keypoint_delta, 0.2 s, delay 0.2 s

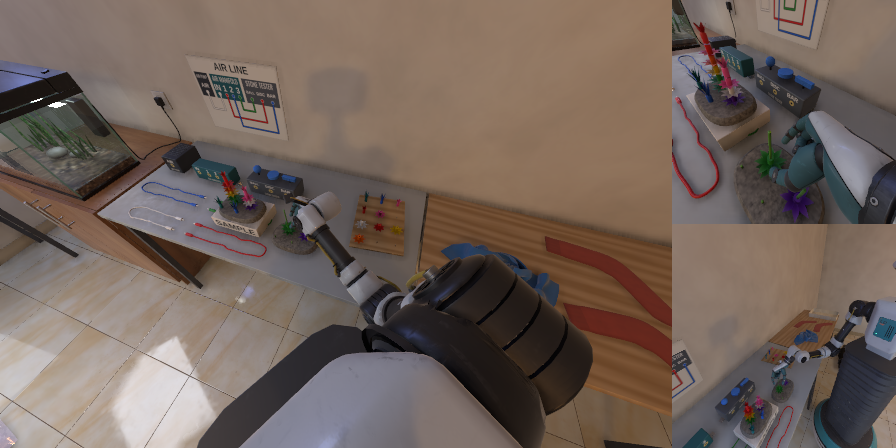R -156 622 522, -52 85 -8, -15 0 99, 25, tips 15 19 124, 15 75 125, 6 43 73, -10 40 65, -22 40 58. Base. Head -40 51. Camera 705, 0 78 63, 100 0 0

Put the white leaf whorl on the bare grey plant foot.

R588484509491503528516504537t500499500i500500500m500500501r500500501l500499501 B500500500
